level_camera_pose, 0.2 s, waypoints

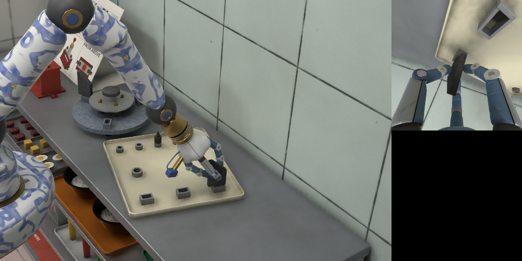R 85 975 1376, 55 82 18, -31 0 95, 26, tips 0 -20 146, 19 11 146, -17 10 147. Base. Camera 1040, 2 53 85, 100 -4 0
R521744594555582518469500595026t500500500i500500500m500500500 B500500500

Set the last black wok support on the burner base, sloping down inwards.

R521744594555582518469500595016t500505500i497498500m505497500
